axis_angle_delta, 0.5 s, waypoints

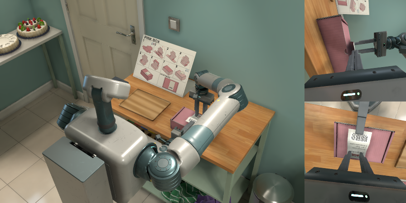R 693 -26 89, 0 0 -100, 0 100 0, 34. L 603 -25 96, 100 1 -1, 1 0 100, 0. Base. Camera -467 -660 1301, 59 49 -64, 61 -79 -5

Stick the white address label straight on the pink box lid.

right position: 0.0 0.0 -0.8; rotation: 0.75 0.48 0.45 0.1
left position: 0.1 0.0 0.0; rotation: 0.29 0.94 -0.14 0.1; gripper: 1.2
base: 0.0 0.0 0.0
